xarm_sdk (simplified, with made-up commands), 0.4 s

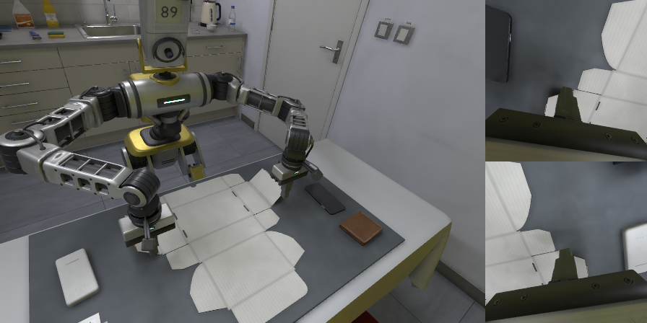R 503 -227 830, -1 0 -100, -1 -100 0, 0. L 510 203 832, -1 0 -100, -2 -100 0, 0. Base. Camera 932 -298 1412, -64 48 -59, 55 83 8
right.set_servo_cartesian([502.9, -226.7, 829.8, -179.9, 0.5, -0.7])
right.set_gripper_position(0)
left.set_servo_cartesian([510.2, 203.5, 831.6, -179.9, 0.3, -1.0])
left.set_gripper_position(0)
base.move(0.0, 0.0, 0.0)

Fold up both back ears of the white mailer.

right.set_servo_cartesian([515.0, -211.4, 773.4, -180.0, 0.2, -0.7])
right.set_gripper_position(4)
left.set_servo_cartesian([521.8, 187.9, 774.9, -179.8, 0.0, -1.0])
left.set_gripper_position(3)
base.move(-0.1, -0.1, 0.0)
